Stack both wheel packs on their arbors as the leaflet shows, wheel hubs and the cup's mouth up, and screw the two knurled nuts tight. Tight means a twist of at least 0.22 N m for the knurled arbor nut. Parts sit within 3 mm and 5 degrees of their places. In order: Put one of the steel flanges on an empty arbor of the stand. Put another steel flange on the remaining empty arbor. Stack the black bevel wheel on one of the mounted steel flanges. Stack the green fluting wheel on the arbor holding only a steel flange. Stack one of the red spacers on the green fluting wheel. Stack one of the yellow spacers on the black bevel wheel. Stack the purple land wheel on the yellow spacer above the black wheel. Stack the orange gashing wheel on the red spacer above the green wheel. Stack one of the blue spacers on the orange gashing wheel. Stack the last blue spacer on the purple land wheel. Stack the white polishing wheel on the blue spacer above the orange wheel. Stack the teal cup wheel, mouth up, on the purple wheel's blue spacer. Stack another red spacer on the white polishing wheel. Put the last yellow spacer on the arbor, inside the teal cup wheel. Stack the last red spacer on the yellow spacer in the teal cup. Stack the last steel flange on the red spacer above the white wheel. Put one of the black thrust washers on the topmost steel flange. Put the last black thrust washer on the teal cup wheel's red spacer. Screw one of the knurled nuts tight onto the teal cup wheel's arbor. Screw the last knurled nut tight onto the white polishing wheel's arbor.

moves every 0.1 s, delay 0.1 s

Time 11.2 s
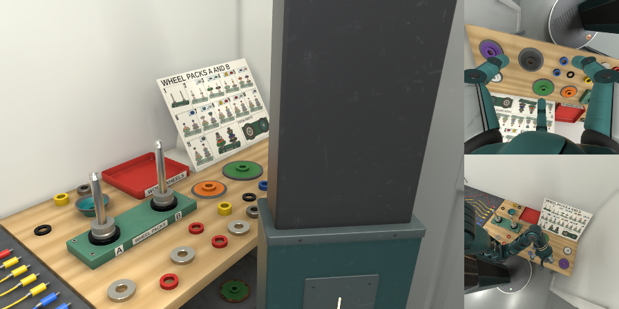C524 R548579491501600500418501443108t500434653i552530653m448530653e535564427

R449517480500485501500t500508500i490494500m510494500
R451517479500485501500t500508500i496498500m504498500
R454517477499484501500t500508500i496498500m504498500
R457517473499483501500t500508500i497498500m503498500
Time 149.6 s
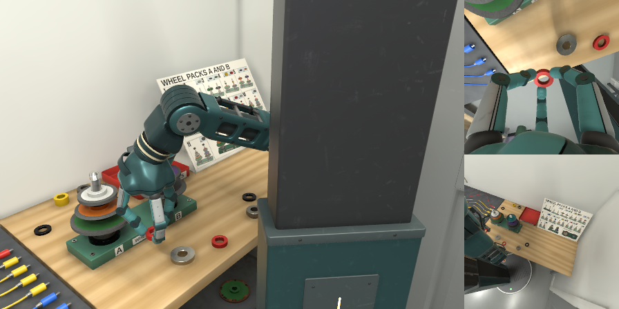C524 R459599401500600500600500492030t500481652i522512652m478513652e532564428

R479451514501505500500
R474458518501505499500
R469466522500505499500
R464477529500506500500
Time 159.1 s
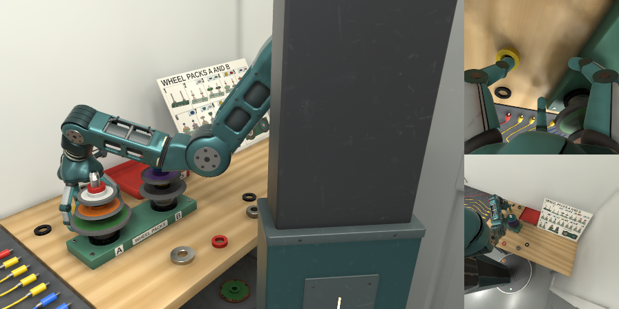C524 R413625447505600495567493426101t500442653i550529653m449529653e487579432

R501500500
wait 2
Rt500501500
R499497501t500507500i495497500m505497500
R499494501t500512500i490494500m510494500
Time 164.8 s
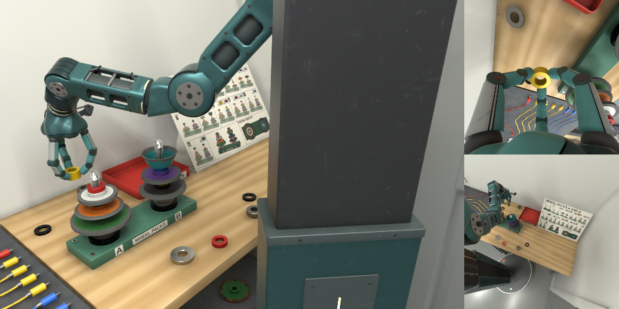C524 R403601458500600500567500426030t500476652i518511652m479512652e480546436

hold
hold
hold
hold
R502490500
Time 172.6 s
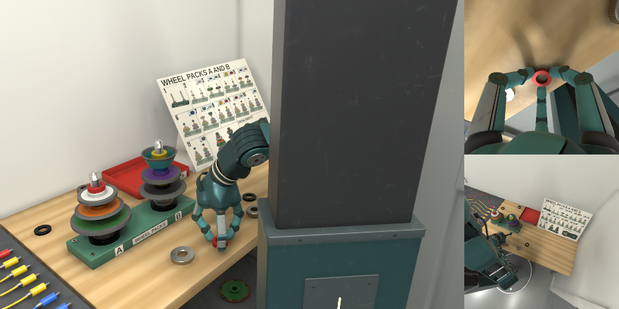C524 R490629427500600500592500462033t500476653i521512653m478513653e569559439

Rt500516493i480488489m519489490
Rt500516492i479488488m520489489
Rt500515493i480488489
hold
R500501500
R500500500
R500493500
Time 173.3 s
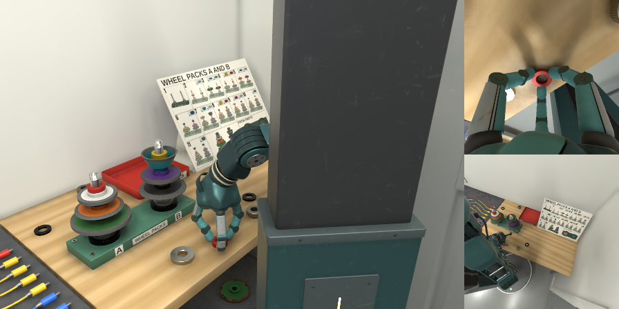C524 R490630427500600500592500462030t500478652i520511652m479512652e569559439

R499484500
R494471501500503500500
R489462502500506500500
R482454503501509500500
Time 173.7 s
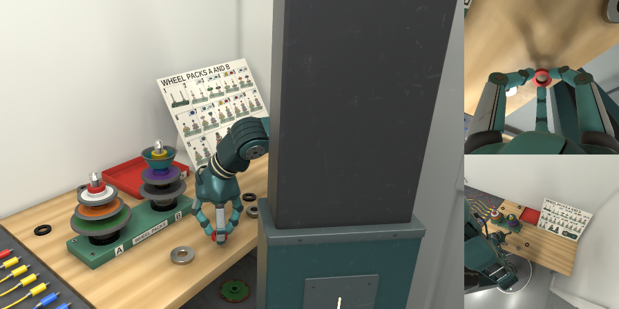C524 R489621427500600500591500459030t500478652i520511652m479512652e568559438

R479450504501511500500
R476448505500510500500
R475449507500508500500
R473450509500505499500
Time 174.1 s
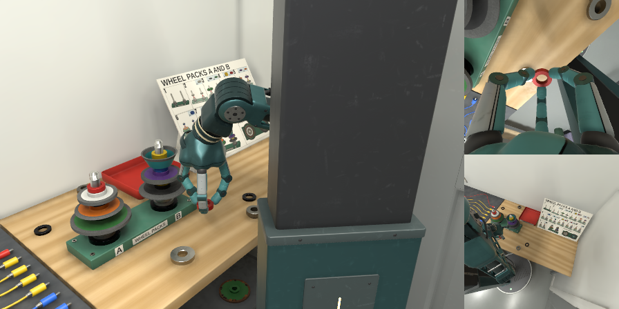C524 R480601429499600500585501447030t500478652i520511652m479512652e555564434

R473451512500504499500
R471454517500504499500
R471460523501504500500
R472469531501505500500
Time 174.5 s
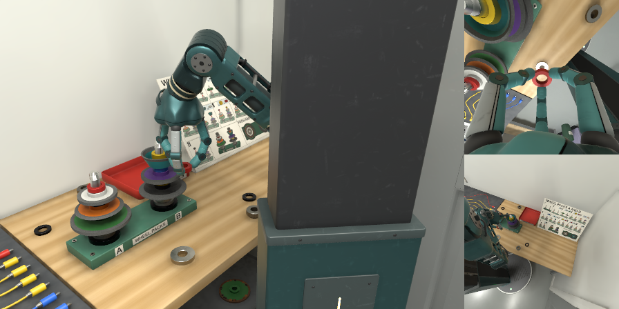C524 R469582434500600500581500442030t500478652i520511652m479512652e531566429

R474479538500505500500
R477490543500505500500
R481499544500504500500
R486505535501504500500
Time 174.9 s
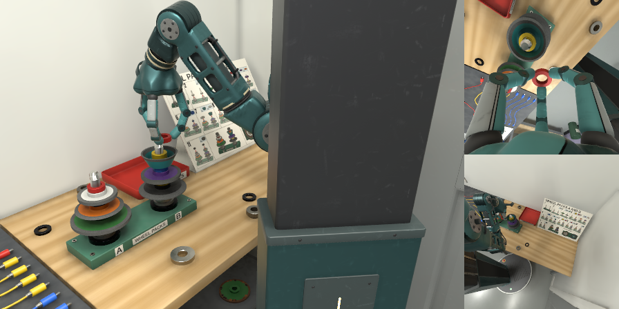C524 R458574450500600499577500436030t500478652i520511652m479512652e516564433

R491507524
R496505510
hold
hold
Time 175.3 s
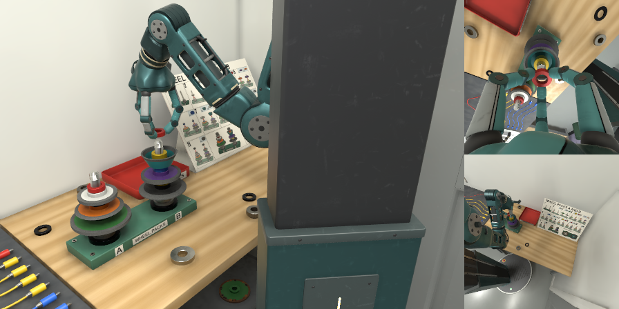C524 R455577458500600500576500434030t500478652i520511652m479512652e515564434

R500500500
R500501501
R500506501
R500511501
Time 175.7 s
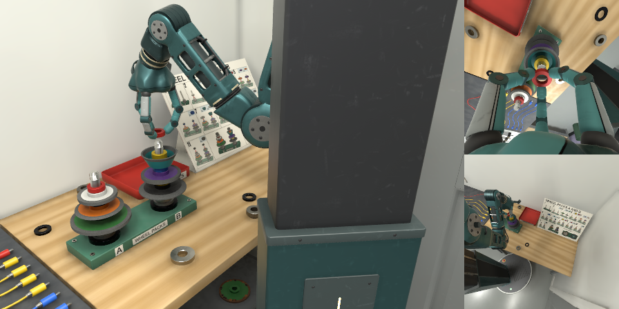C524 R455577458500600500576500434030t500478652i520511652m479512652e516564434

R500513501
R500513500
R500514500
R501515500
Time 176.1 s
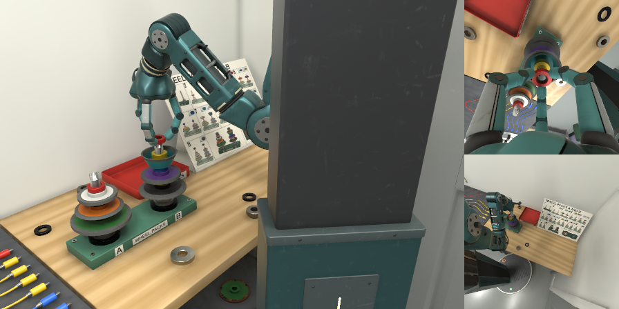C524 R455582459500600500575500434030t500478652i520511652m479512652e519565433

R500513500
R500509500
R500505500m520490490
Rm520490490
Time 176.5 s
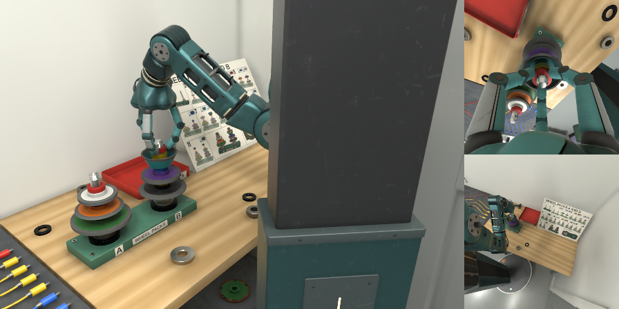C524 R455587459500600500576500434030t500478652i520511652m479512652e522565432

Rm520490490
Rm520490490
Rt500511495i485492493m515492493
R500499500t500504499i495497498m505497498
R500497500t500499500i501500500m499500500
R500490500t500499500
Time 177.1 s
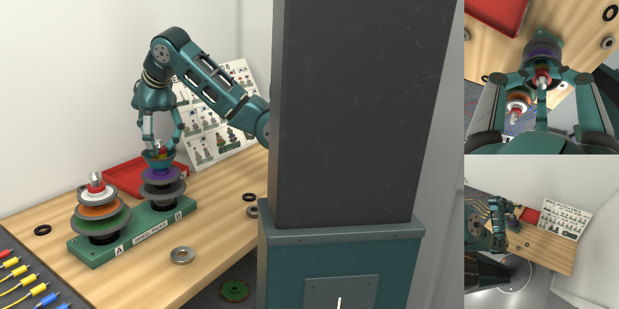C524 R455587459500600500576500434032t500477652i521512652m478513652e522565433

R500483498t500498500i501501500m499501500
R500477490t500498500i502501500m498501500
R500476481t500494500i505503500m495503500
R501479470t500488500i510506500m490506500
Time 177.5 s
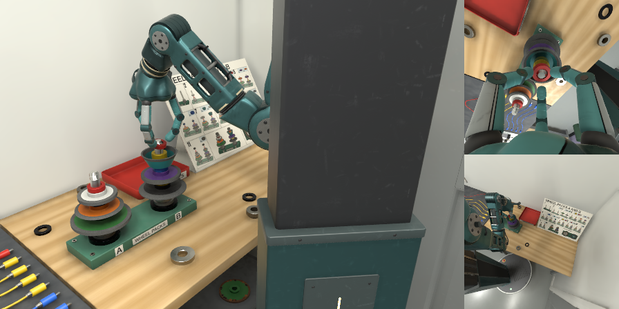C524 R455578455499600500576501434038t500474652i523513652m475514652e517564433

R503486462t500484500i513508500m487508500
R506499457t500484500i514508500m486508500
R510514458t500489500i510506500m491505500
R515528460
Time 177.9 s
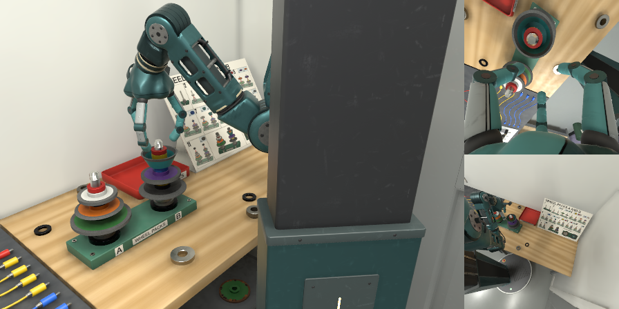C524 R458577439499600501575501434073t500455652i538522652m461523652e519565428

R517537463
R518543466
R518546469
R516549473
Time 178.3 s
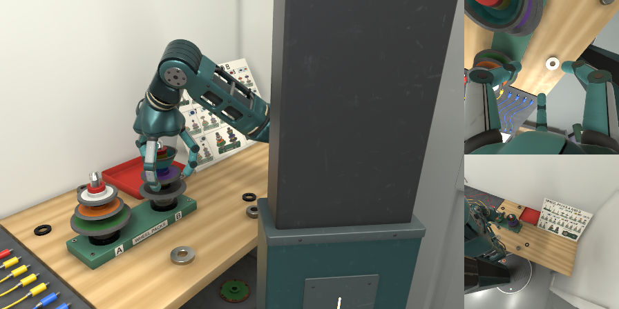C524 R465594425500600501575501434077t500453653i540523652m460523652e535566429

R515550477
R512549481
R510546486
R507537492
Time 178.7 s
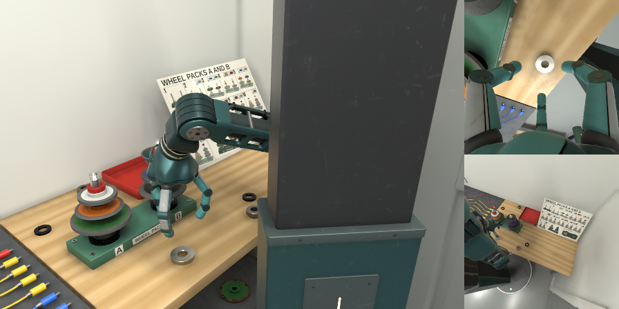C524 R470614417500600501576501434077t500453653i540523652m460523652e543566433

R503525496
R501512499
R500504500
hold
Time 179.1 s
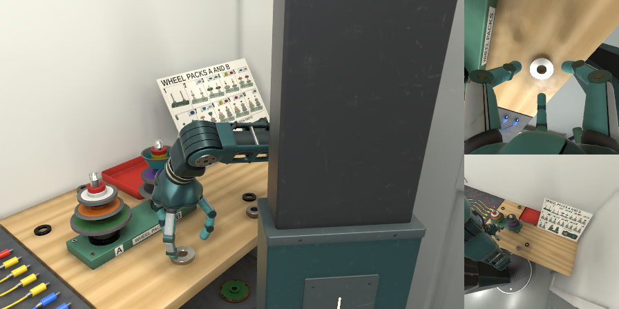C524 R471621416500600500576500434077t500453653i540523652m460523652e544566433

hold
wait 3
R500506500t500505500i496498500m504498500
R500512499
R500515499t500505500i496498500m504498500
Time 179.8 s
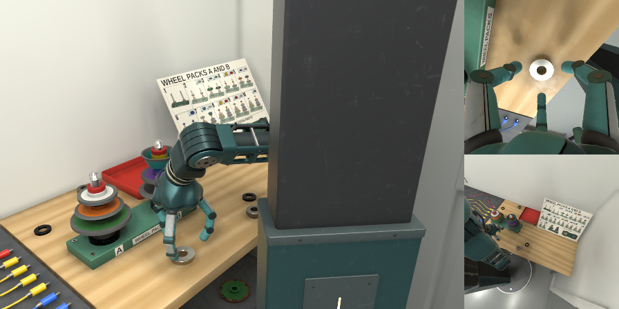C524 R471623416500600500576500434071t500457653i538522652m462522652e544566433

R500515499t500505500i496498500m504498500
R500513500t500505500i496498500m504498500
R500510500t500505500i496497500m504498500
R500507500t500505500i496497500m504498500
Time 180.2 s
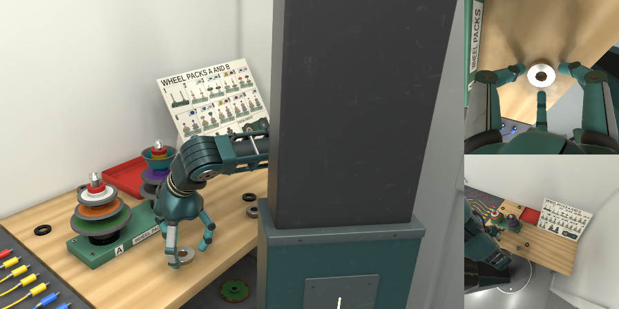C524 R471629415500600500576500434061t500462653i534520653m466520652e544566433

R500504500t500505500i496497500m504498500
R500502500t500505500i496497500m504498500
Rt500505500i496498500m504498500
Rt500500499i496498500m504498500
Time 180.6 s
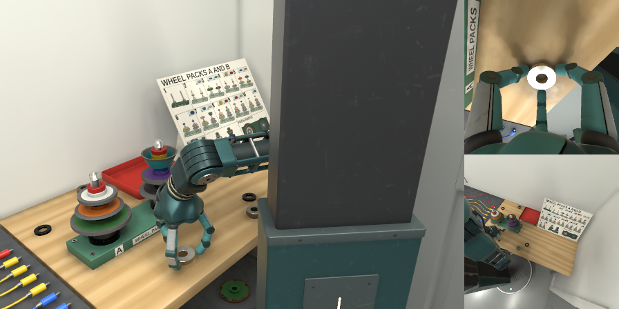C524 R471629415500600500576500434051t500468653i530517652m470517652e543566433

Rt500499500i496498500m504498500
Rt500501500i499500500m501500500
Rt500509498i492495497m508495497
Rt500515496i484491494m516491494
Rt500518494i479488491m521488491
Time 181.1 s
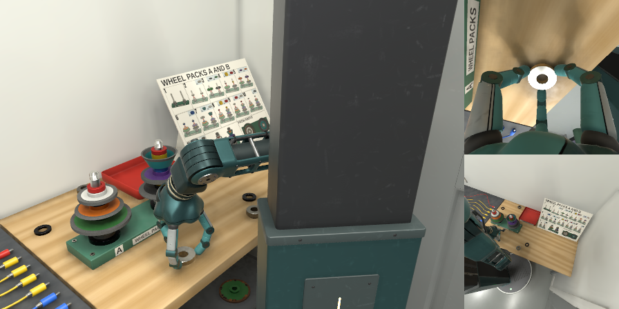C524 R471630415500600500576500434046t500470652i528516652m472516652e543566433

hold
Rt500516494
R500499500
R500492500
R498482500
R494470501
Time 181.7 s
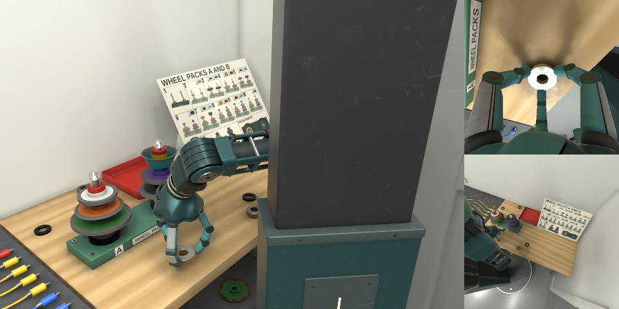C524 R471626416500600500576500434046t500471652i528516652m472516652e544566433

R490459501
R485450501500501500500
R482445501
R480445502
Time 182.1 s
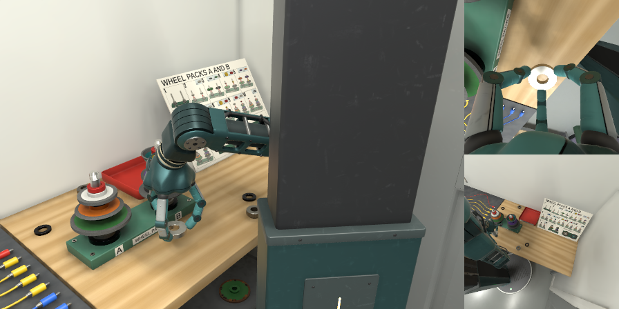C524 R466607416499600500575501434046t500471652i528516652m472516652e538566430

R480448503
R482456503
R483465503
R480469504
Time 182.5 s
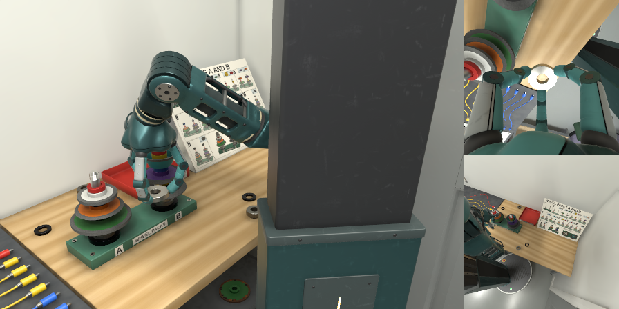C524 R458589417500600500575500434046t500471652i528516652m472516652e525566425

R475470506
R465474510
R457481513
R451490516i479489492m520490492
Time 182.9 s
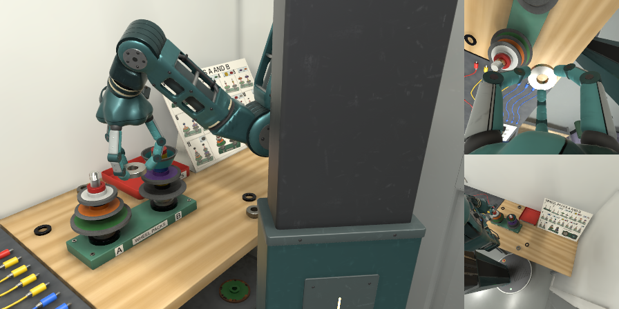C524 R445579420500600500575500434046t500471652i528516652m472516652e508562422

R452498517i479490492m520490492
R462504514i479490492m520490492
R475506509i479490492m520490492
R489505504i479490492m520490492
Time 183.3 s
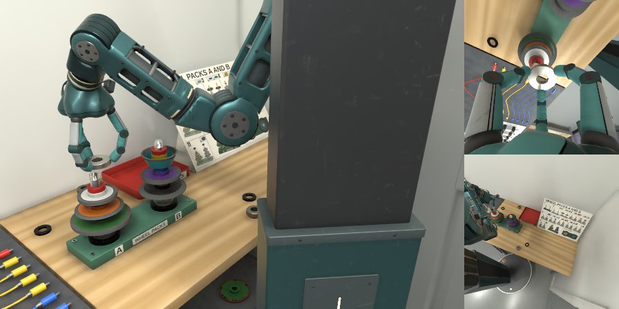C524 R429580426501600500575500434046t500471652i528516652m472516652e497557423

R497501501i479490492m520490492
Ri479490492m520490492
Ri479490491m520490491
R500501500i479490491m520490491
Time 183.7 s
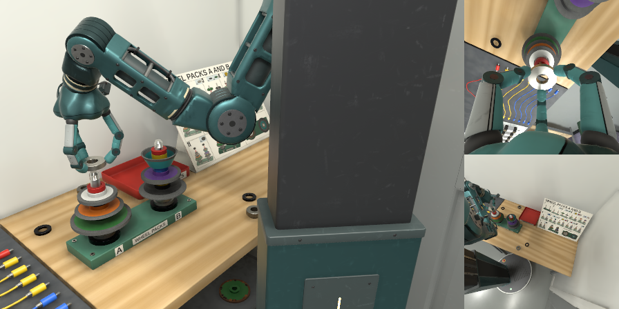C524 R428580426500600500575500434046t500471652i528516652m472516652e497557423

R499505500i479490492m521490492
R499510500i479490491m520490492
R500513500t500516493i479490491m520491492
R501513501i479490491m520491492
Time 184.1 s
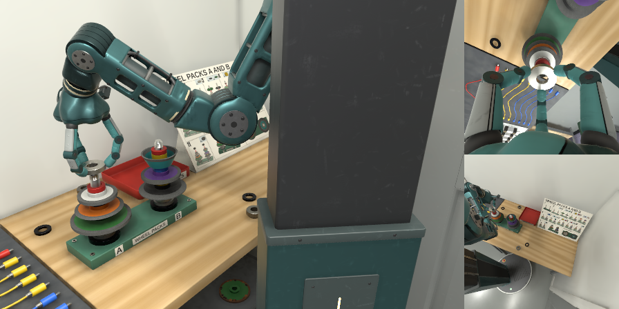C524 R427583426500600500575500434046t500471652i528516652m472516652e498558423

R501514501i479490491m520491492
R500515500t500516494i479490491m521491492
R500513500i479490491m521491492
R500509500i479490491m521491492
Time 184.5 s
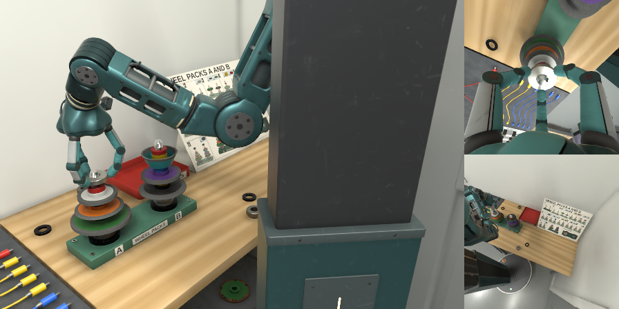C524 R427589426500600500575500434046t500471652i528516652m472516652e500559424

Ri479490491m521491492
Ri479490491m521491492
Ri479491491m521491492
Ri479491491m521491492
R500500500t500512496i484493494m516493495
Rt500504499i494497499m506498499
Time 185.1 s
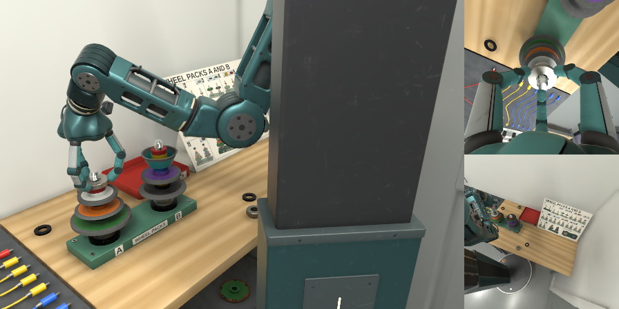C524 R427591426500600500575500434046t500470652i528516652m472516652e501559424

R500498500t500499500i501500500m499500500
R501494500t500499500i501501500
R501491500t500499500i501501500m499501500
R501489500t500497500i502501500m498501500
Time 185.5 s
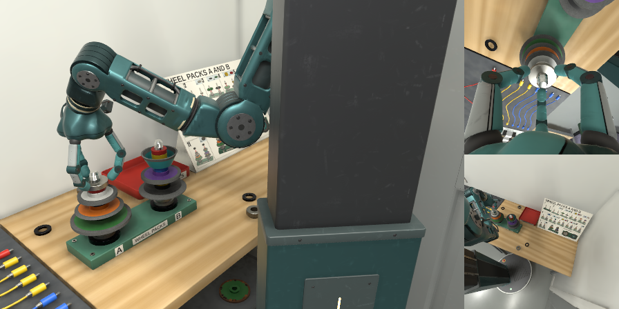C524 R428589426500600500575501434049t500469652i529517652m471517652e500559424

R500488500t500491500i507504500m493504500
R499491500t500491500
hold
R500500500
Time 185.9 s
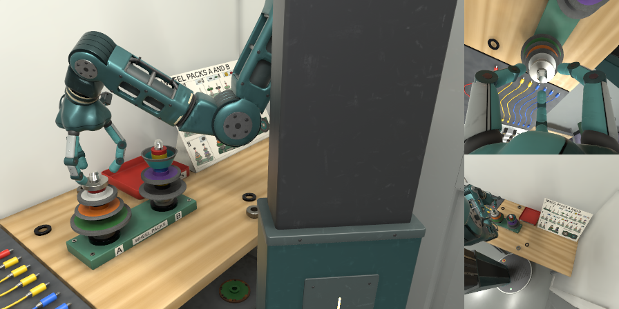C524 R427585426500600500575501434064t500460652i535520652m465520652e499558423

Rt500499500
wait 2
Rt500497501i502501501m498501501
Rt500487503i511506503m489506503
Rt500472503i524514503m476514503
Rt500466500i529517500m469518500
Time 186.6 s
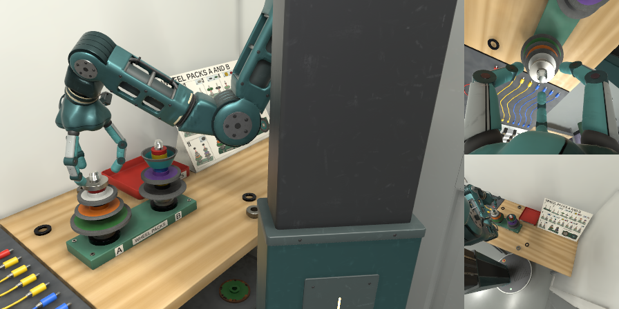C524 R428585426500600500575500434081t500451655i542524655m458524654e499558423

Rt500470497i527515497m473516497
Rt500483497
hold
Rt500498499
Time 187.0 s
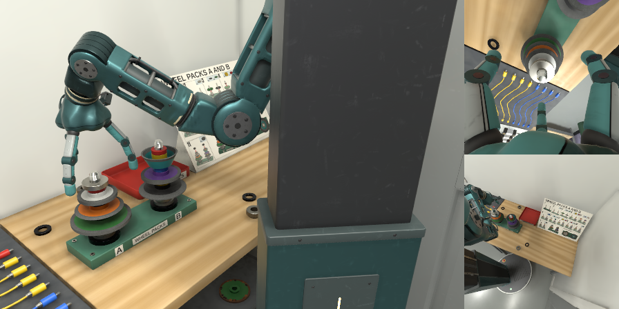C524 R428585426500600500575500434148t500417653i572541653m428542653e499558423

hold
Rt500502500i499500500m501499500
R498495500t500511500i494497500m506497500
R496490501500499500500t500513500i490494500m510494500
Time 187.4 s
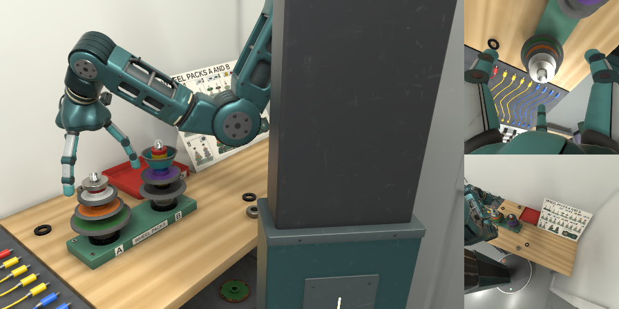C524 R428585426500600500575500434148t500417653i572542653m428542653e498558423

R486484505500497500500t500510500i491495500m510494500
R475480510500495500500t500506500i491495500m510494500
R462480514500493500500t500505500i491495500m510494500
R454484516500490500500t500505500i491495500m510494500
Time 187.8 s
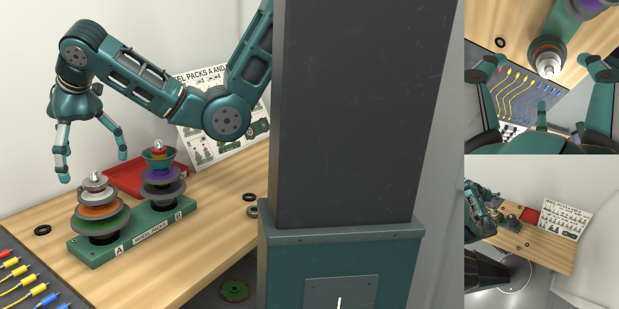C524 R420578428500600500578500438122t500431653i560535653m441534653e489553424

R451493518500489500500t500505500i491495500m510494500
R452504518500488500500t500506500i491495500m510494500
R456516517500487501500t500508500i491495500m510494500
R460525516500487501500t500508500i491495500m510494500
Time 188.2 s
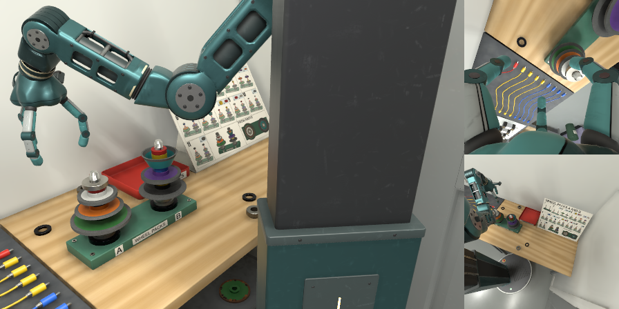C524 R401577435501600500587499451099t500438653i549528653m453527653e476543428

R467533513500487501500t500508500i490494499m510494495
R473537510499487502500t500508500i490494495m506497498
R483534506499490502500t500508499i494497497m504497495
R492526503500495502500t500510499i496497495m502499497
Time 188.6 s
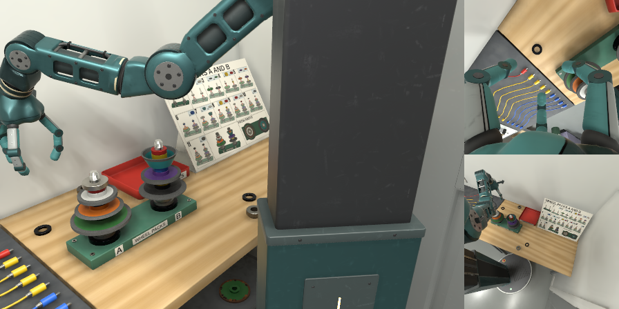C524 R388590440501600500595499467075t500448653i537521650m463521650e469536432

R498516501t500508496i499499499m501500499
Rt500504500i492496496m506496498
Rt500504496i499500499m500500499
Rt500506499i495497498m505497498
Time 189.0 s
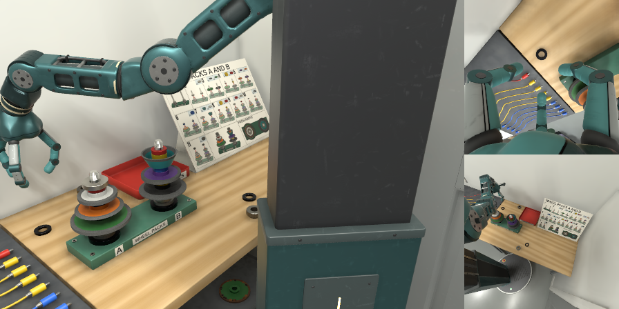C524 R386596440500600500595500470062t500456651i532519647m467519647e469536432

Rt500501499i503502500m497501500
R500503500t500502500i499499499m501499499
R500509500t500506498i493496497m507496497e499508500
R500516500t500500499i502501500m499501500e499517500
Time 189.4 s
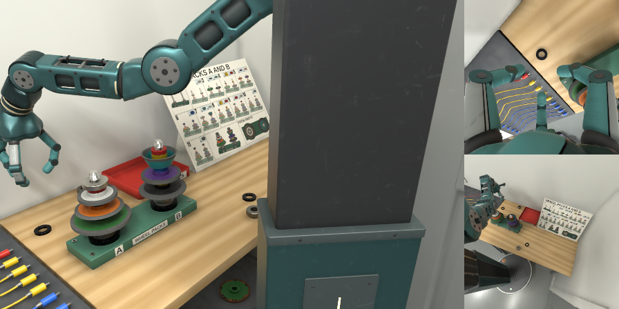C524 R386597440500600500595500470059t500460649i532518646m468519646e469537432

R500523500t500497499i504502501m496502501e499523500
R500528500t500497499e499522500
R500526500e499521500
R500522500t500500499e500521500
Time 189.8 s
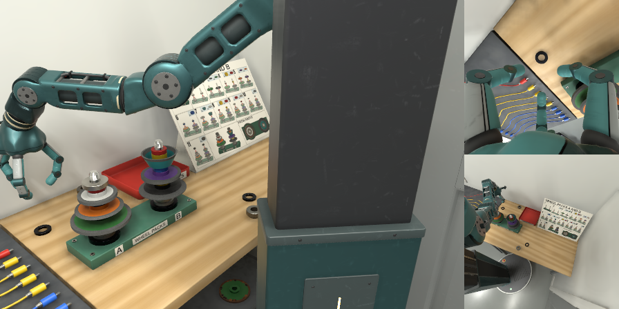C524 R386607440500600500595500470062t500460647i534519646m466519646e469546432

R500520500e500521500
R501520500e500521500
R501520500e500520500
R500519500e499519500
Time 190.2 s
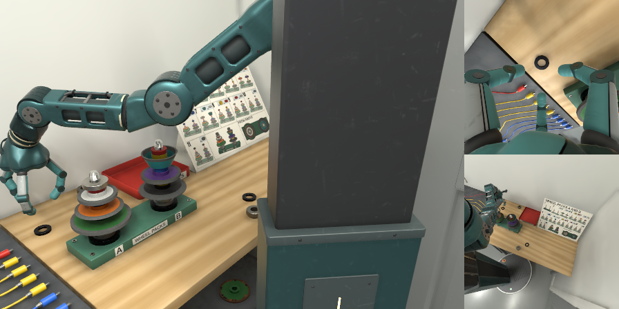C524 R386615440500600500595500470063t500460647i534520646m466520646e469554432

R500519500e499520500
R500516500e500521500
R500512500e500520500
hold
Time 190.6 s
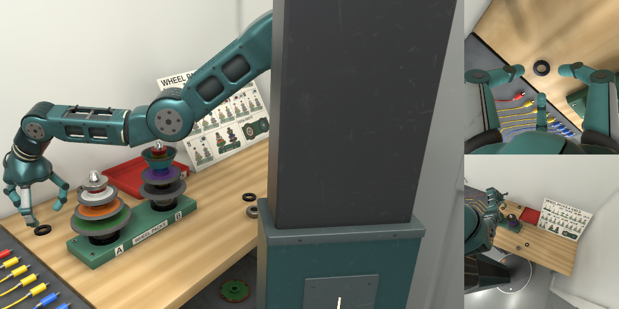C524 R386623440500600500595500470063t500460647i534520646m466520646e469562432

hold
hold
hold
hold
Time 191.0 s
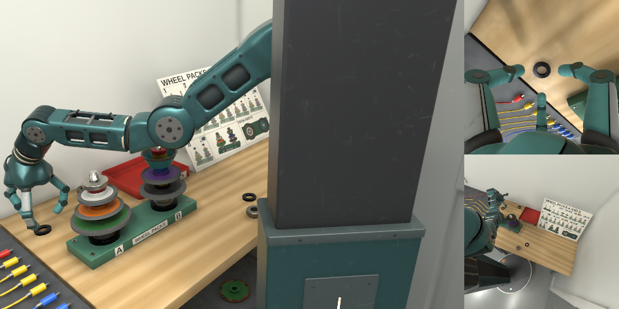C524 R386623440500600500595500470063t500460647i534520646m466520646e469563432

R500508500t500503497i497498495m503498495
R501515500500499499500t500506492i496498493m504498493
R501518500t500505493i496498493m504498493
R500518500500500500500i496498494m504498494
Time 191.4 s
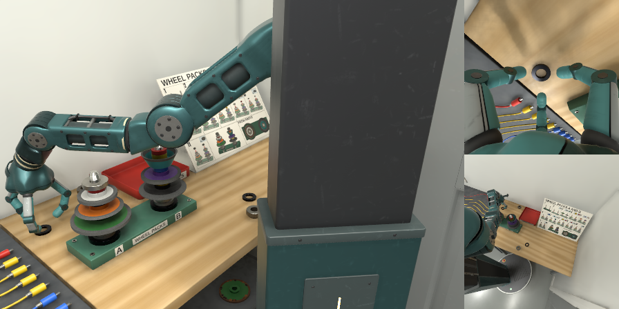C524 R386628440501600500596499471053t500466640i530517640m470517640e468562432

R500516500i496498497m504497497
R500513500t500501499i496498498m504497498
R500508500t500502497i496498499m504498499
R500505500t500503498i495497500m505497500
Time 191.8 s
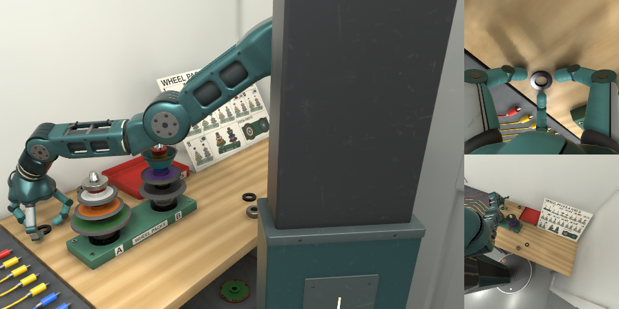C524 R386633440500600500595500470045t500467638i526515637m474515637e467561432

Rt500504499
Rt500504500i496498500m504498500
Ri495497500m505497500
Rt500505500i499500500m501500500
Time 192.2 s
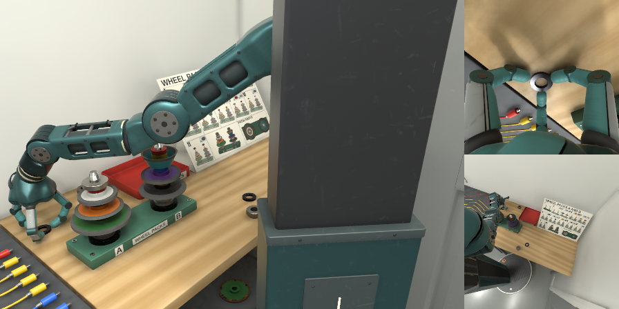C524 R386634440500600500595500470036t500471636i522512637m478512637e467560432

Rt500505500
Rt500501499i497498498m503498498
Rt500502498i494496497m507496497
hold
